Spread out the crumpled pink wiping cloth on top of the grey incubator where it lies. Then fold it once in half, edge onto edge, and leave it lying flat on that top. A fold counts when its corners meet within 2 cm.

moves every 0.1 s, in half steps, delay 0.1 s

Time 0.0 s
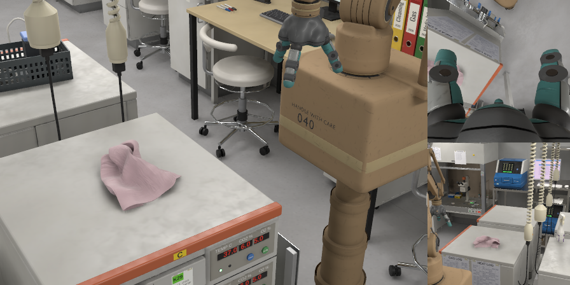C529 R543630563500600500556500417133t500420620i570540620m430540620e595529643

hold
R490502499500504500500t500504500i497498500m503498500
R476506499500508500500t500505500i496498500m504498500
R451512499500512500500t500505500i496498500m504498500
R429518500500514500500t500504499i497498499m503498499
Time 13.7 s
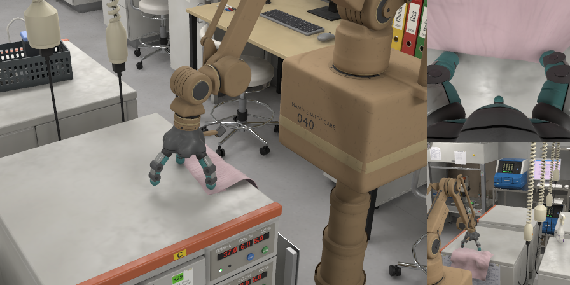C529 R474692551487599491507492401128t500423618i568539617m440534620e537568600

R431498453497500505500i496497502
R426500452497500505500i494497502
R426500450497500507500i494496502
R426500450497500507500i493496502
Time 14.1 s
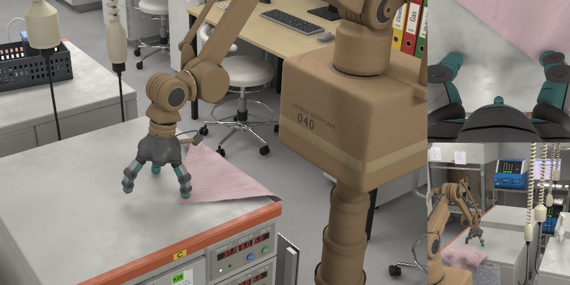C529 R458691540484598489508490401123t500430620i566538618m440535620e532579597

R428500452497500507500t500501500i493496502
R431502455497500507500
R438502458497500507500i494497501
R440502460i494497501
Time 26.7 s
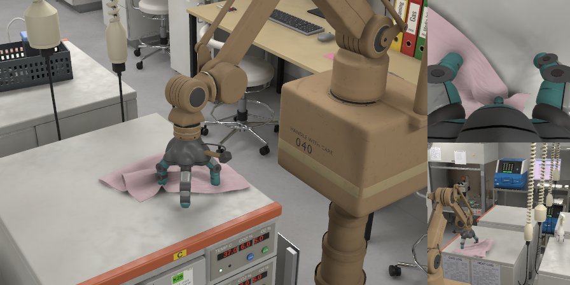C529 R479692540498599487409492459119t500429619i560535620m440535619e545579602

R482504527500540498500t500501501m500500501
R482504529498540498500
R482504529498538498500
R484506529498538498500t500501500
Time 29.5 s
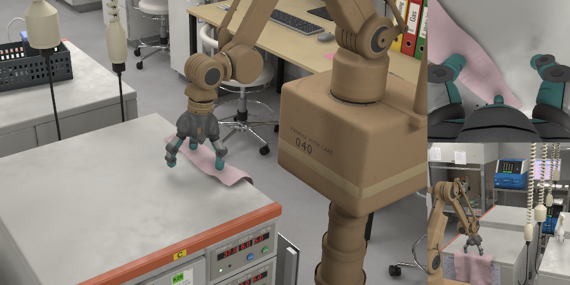C529 R483692572489599493410493543110t500433620i556533620m444532620e550568615

hold
hold
hold
hold
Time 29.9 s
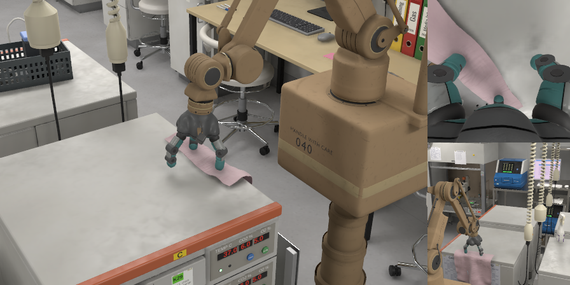C529 R483692572489599493410493543110t500433620i556533620m444532620e550568615

hold
hold
hold
hold
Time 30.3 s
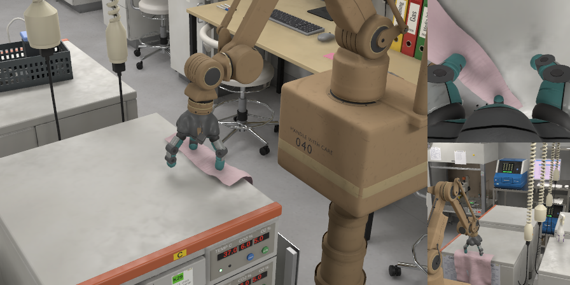C529 R483692572489599493410493543110t500433620i556533620m444532620e550568615

hold
R482504488496502501500
R464504475
R451506467496502499500
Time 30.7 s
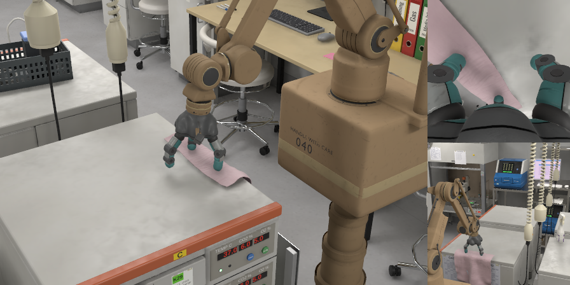C529 R480692570489599493411493544112t500433620i556533620m442534620e548570614

R446506463
R444504462496500501500
R442504460
R437504456
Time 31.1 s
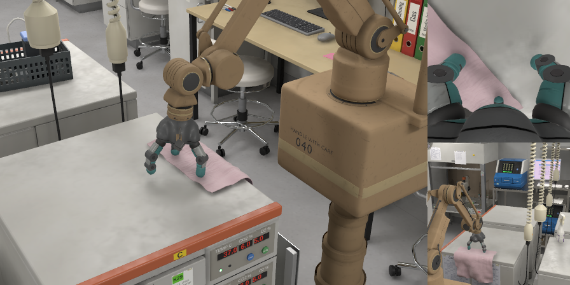C529 R470692563489599493411494545113t500433620i556533620m440534619e544574612

R433504455
R431504453
R430504451
R432504451
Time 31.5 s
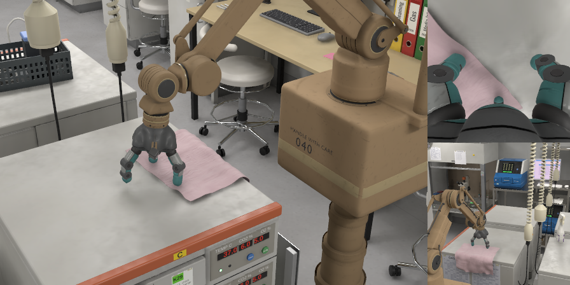C529 R457692554489599493411494545113t500433620i556533620m440535619e538582608

R433504453496502503500
R435504455
R439504456
R444504460
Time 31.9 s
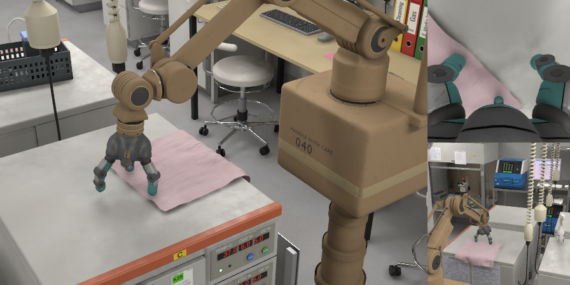C529 R443692545489599493411493546113t500433620i556533620m440534619e531593603

R446504463
R449506465
R455506468
R473504480
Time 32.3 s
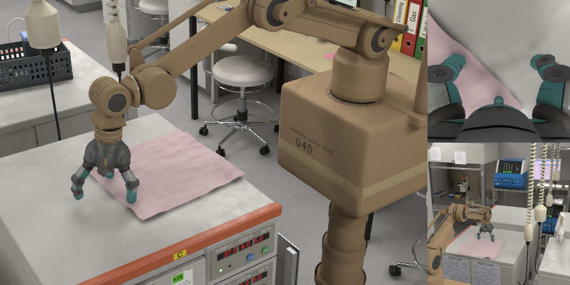C529 R433692537489599493411493546113t500433620i556533620m440534619e526607599

R489504492
hold
hold
R500492498
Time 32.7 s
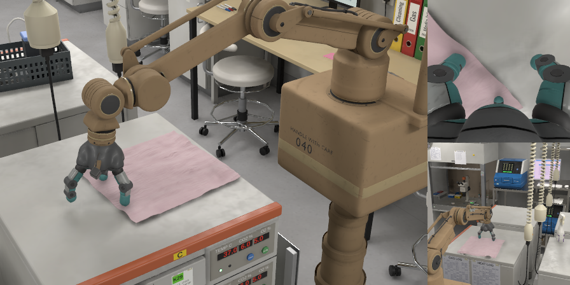C529 R431691536488599492411493546113t500433620i556533620m440534619e524613598

R500478500
R501460504500494498500t500498499i504502500m499501500
R502448512502488498500t500500499i499499500m501500500
R498444531504480497500t500504500i495497500m504498500
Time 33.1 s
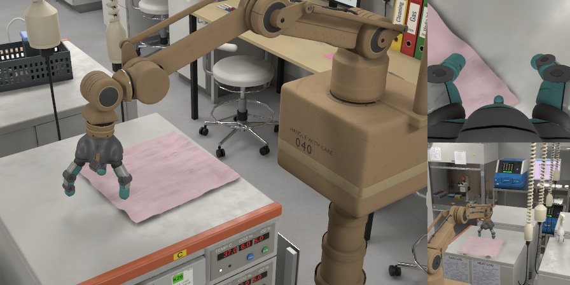C529 R430686536489599492410494543114t500432620i558533620m442534620e525610599

R497448551506476497500t500508500i491495500m507496500
R496460569506472497500t500510500i490494500m509495500
R495472577505468495500t500511500i490494500m510494500
R495478579507466495500t500511500i490494500m510494500
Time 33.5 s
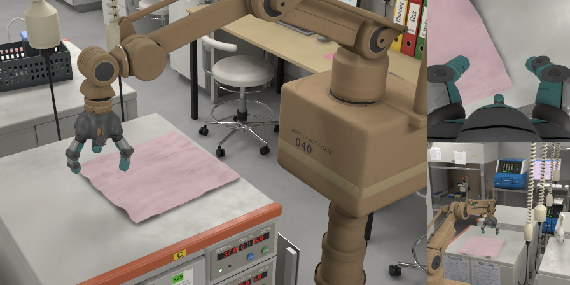C529 R430676547493600494404494526096t500441620i549528620m449529620e525602603

R495480576507466495500t500511500i496498500m509495500
R495484567505468495500t500505500i496498500m504498500
R496486557505470493500t500505500i497498500m504498500
R498490541505474493500t500504499i493496499m506496499
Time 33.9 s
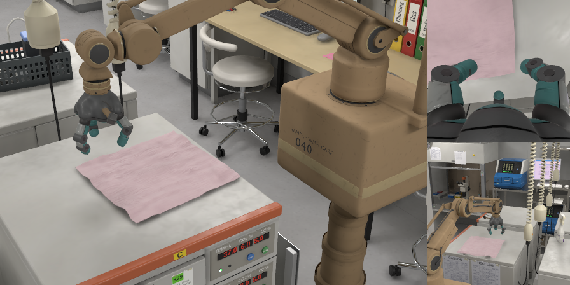C529 R429673562497600497400497502077t500451620i543525620m457525620e525596610

R497494525503476495500t500501500i499499500m501499500
R500498512502486498500t500501500m501500500
Ri501501500
hold
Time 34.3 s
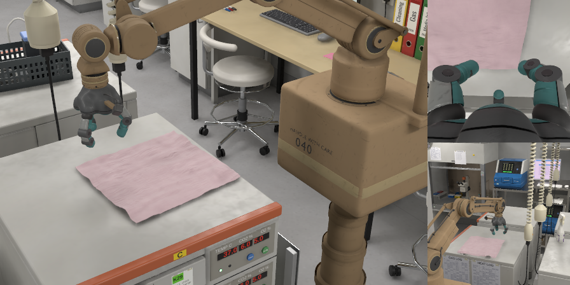C529 R428672567501600498401501488072t500454620i540523620m460523620e524596612

R500498500
R498500502
R492506511502498500500
R481512521
R472526530
